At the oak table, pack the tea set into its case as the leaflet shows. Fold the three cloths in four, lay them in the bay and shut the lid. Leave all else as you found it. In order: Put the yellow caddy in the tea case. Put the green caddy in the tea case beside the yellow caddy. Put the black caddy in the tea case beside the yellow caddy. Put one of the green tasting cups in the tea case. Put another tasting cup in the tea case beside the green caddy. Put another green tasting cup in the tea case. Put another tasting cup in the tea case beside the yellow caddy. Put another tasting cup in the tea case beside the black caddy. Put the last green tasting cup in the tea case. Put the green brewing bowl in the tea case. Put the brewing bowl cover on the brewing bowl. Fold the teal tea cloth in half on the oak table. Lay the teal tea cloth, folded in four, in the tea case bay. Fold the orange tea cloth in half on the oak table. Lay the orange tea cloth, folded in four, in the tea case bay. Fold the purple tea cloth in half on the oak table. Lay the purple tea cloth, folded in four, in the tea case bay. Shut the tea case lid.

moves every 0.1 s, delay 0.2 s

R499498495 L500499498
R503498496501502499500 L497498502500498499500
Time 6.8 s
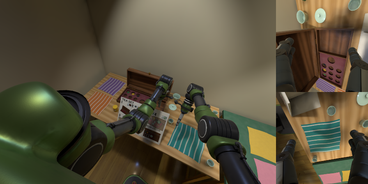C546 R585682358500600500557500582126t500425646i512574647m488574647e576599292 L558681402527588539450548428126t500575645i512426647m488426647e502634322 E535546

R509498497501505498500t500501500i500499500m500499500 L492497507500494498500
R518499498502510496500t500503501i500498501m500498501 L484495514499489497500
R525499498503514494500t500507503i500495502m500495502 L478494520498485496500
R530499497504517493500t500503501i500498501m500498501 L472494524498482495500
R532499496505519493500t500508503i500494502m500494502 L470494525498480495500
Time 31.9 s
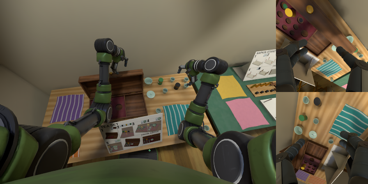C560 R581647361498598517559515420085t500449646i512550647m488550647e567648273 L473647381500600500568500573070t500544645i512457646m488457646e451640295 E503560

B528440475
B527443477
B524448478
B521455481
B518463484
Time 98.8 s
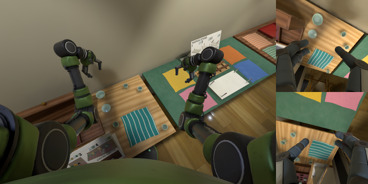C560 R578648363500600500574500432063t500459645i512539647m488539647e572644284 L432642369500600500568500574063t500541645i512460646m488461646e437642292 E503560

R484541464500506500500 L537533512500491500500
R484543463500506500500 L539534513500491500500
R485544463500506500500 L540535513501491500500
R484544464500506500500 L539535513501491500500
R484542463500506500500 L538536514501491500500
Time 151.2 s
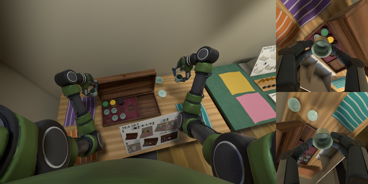C560 R573647363500600499576500435038t500472645i512528647m488527646e570644285 L429664343499600500552500586039t500528646i512472647m488473646e444654261 E503560

L542537488501502499500
L540540490
L538541492t500493499i500506499
L537543494t500492498m500506499
L537543495t500491498i500507499
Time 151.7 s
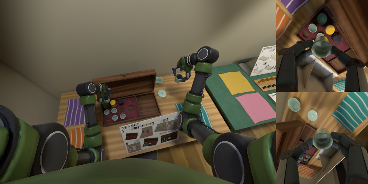C560 R573647363500600499576500435038t500472645i512528647m488527646e570644285 L448680338500600500554500584039t500528646i512472647m488473646e450655244 E503560

L537544495
L535544495t500492498m500507498
L529547495
L522549495
L512546496
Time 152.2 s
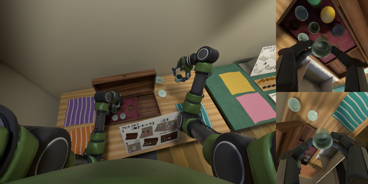C560 R573647363500600499576500435038t500472645i512528647m488527646e570644285 L464700336500600500554500584039t500528645i512472647m488473646e449654236 E503560

L505538498
L501528500
L500519500
L500510500t500495499i500505499m500504499
hold
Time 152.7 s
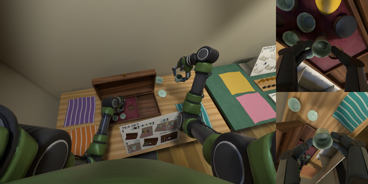C560 R573647363500600500576500435038t500472645i512528647m488527646e570644285 L468718336500600500554500584039t500528645i512472647m488473646e448654235 E503560

hold
hold
hold
L499499499
hold
L499500499
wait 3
L500501500
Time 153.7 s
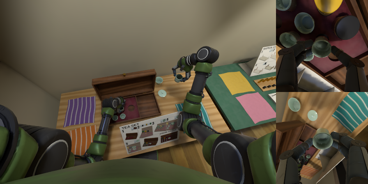C560 R573647363500600499576500435038t500472645i512528647m488527646e570644285 L468720336500600501554500584039t500528646i512472647m488473646e448654235 E503560

L500504500
L500508501
L500511501
L500512500
L500512499
L500511499
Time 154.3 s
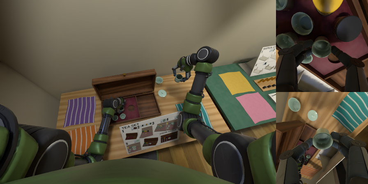C560 R573647363500600499576500435038t500472645i512528647m488527646e570644285 L468723336500600500554500584039t500528646i512472647m488473646e449654236 E503560

L500509499
L500506499
L500503500
L500502499
hold
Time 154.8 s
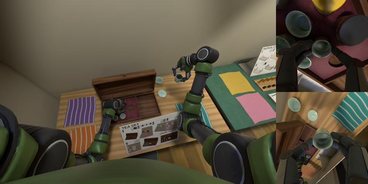C560 R573647363500600500576500435038t500472645i512528647m488527646e570644285 L468727336500600501554500584039t500528646i512472647m488473646e449654237 E503560

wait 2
Lt500497499i500503499m500502499
Lt500499500i500501500m500501500
Lt500502500i500498500m500498500
Lt500503500i500497500m500497500
Lt500504500i500496500m500496500
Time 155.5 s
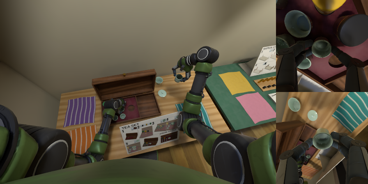C560 R573647363500600499576500435038t500472645i512528647m488527646e570644285 L468728336500600501554500584040t500529646i512471647m488472646e449654237 E503560

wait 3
Lt500501500
hold
hold
R492502498500498500500 L499489499
R482504498500496500500 L499478499
R469508497500493500500 L499462499
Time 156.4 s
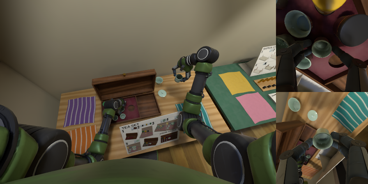C560 R573647363500600499576500435038t500472645i512528647m488527646e570644285 L468727336500600501554500584049t500533646i512467647m488468646e449654237 E503560

R461510496500491500500 L499451499
R455513495500489500500t500506499i500494499m500496499 L497444500m500499501
R453513495501489500500 L493443500499501500500
R453513496501489500500 L483447500499502500500
R454513496500489500500 L472451501
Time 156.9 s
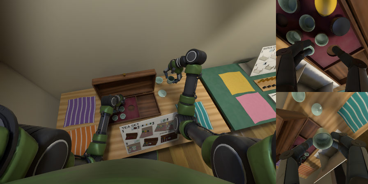C560 R558652362500600499584499445039t500472645i512528647m488527646e565645283 L468709336500600501554499584049t500533646i512467647m488468646e449654235 E503560

R454513496500489501500 L465454501500503500500
R454513496500489501500 L462456502500504500500
R453513495500489501500 L461456502500504501500
R453513495500488500500 L460457502499504501500
R454514495500488500500 L460457502
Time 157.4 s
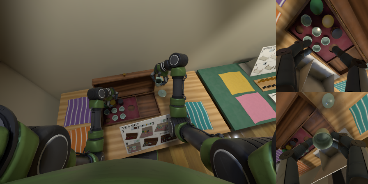C560 R537658361500600500592500460039t500472645i512528647m488527646e559647280 L455688337501600501558499582049t500533646i512467647m488467647e450654238 E503560

R454514495501488500500 L459459504t500502500i500499500m500498500
R455515493501488501500 L458461507500499500500
R456516490500487501500 L457463510500497500500t500503500i500497500m500497500
R459518486500486501500 L455465512500496500500
R460519483500485500500 L455467514500495501500t500503500i500496500m500497500
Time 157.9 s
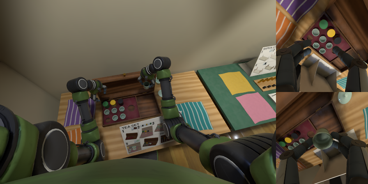C560 R517664359500600500597500478039t500472645i512528647m488527646e552647279 L437670339500600500559500580052t500535646i512467647m488466647e449655250 E503560

R461521482500485500500 L455467514500494501500
R461521481500485501500 L455467514500494501500t500503500i500497500m500497500
R462521481500484501500 L455466514500494500500
R462521481500484501500 L456467513500495500500t500503500i500498500m500497500
R461521481500484500500 L461471511499495500500i500498500
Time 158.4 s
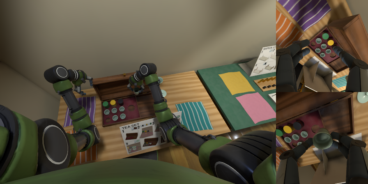C560 R499674351500600500600500500039t500472645i512528647m488527646e547647276 L417655346500600500553500585059t500538646i512462647m488463647e440652267 E503560

R461521481500484500500 L468476509500496501500
R462521481500484501500 L478482507500497501500
R462521481500484501500 L486487504500498501500
R462520481500484501500t500508498i500493499m500495499 L493492501
R462520481501484501500m500494499
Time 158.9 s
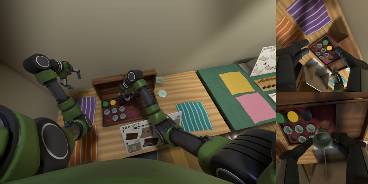C560 R482684343500600500597500525039t500472645i512528647m488527646e542647275 L402644350500600500547500588063t500541646i512461647m488461647e429646280 E503560

R463520481501485501500t500509498i500492499
R463521480500484501500
R464519478500484500500
R466518477500483500500
R469516475500484500500
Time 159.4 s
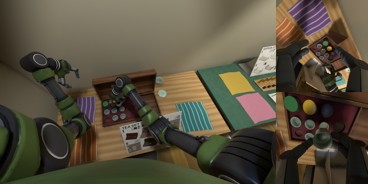C560 R465693335500600500588500548038t500473645i512528647m488527646e535644276 L400643351500600500547500588063t500541646i512461647m488461647e427645282 E503560

R471515474500484501500
R471515473500484501500t500507498i500493498
R471515474500483501500t500506499i500494499m500496499
R471515474500483500500 L501499499
R472516474500484500500i500493499m500495499
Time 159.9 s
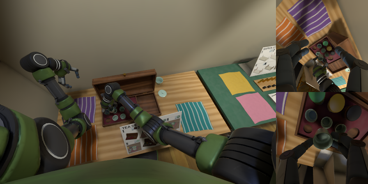C560 R451701324500600500573500568038t500473645i512528647m488527646e526641276 L400643351500600500547500588063t500541646i512461647m488461647e428645282 E503560

R478523473500486500500t500508498i500492498
R484529474500489501500t500507498i500493498
R492531481t500508498
R497529488500497501500i500492498m500494498
R501522495t500508498
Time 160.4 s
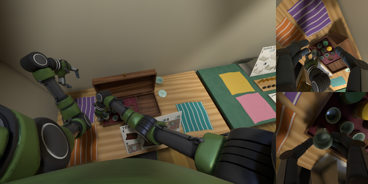C560 R440711313500600500556500583038t500472645i512528647m488527646e518637276 L400643351500600500547500588063t500541646i512461647m488461647e428645282 E503560

R501515498
R501508499t500507498i500493499m500495499
Rt500506499i500494499m500496500
hold
hold
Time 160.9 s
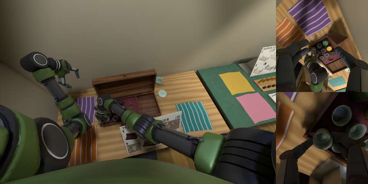C560 R440719312500600500555500583038t500472645i512528647m488527646e515635277 L400643351500600500547500588063t500541646i512461647m488461647e428645282 E503560

Rm500496499
hold
R502499499 L502499499
R503498499 L503499499
hold
hold
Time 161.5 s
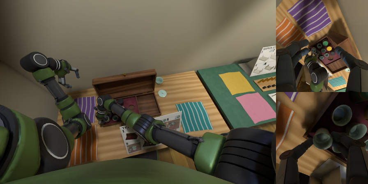C560 R440720312500600500555500583039t500472645i512528647m488527646e515635277 L400643351500600500547500588063t500541646i512461647m488461647e428645282 E503560

R501499499
hold
hold
R501501500
R501504500
R501508501
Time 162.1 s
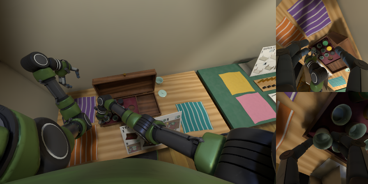C560 R440719312500600500555500583039t500472645i512528647m488527646e515635277 L401643351500600500547500588063t500541646i512461647m488461647e428645282 E503560

R501510501
R501512501
R501512500
R502511499
R502508499
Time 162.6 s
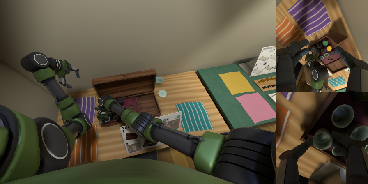C560 R440724312500600500555500583039t500472645i512528647m488527646e513633279 L401643351500600500547500588063t500541646i512461647m488461647e428645282 E503560

R502506499
R501505499t500507498m500495499
Ri500493499m500494499
Rt500508498m500493499
R500500499m500492498
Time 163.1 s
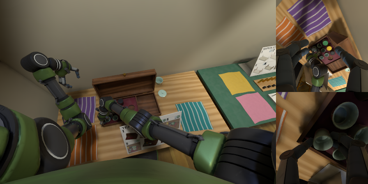C560 R440727313500600500555500583038t500473645i512527647m488528646e510630281 L401643351500600500547500588063t500541646i512461647m488461647e428645282 E503560

hold
hold
Rt500504499i500497499m500496499
Rt500501500i500500501m500500501
Rt500498500i500502500m500502500
Rt500497500i500503500m500503500
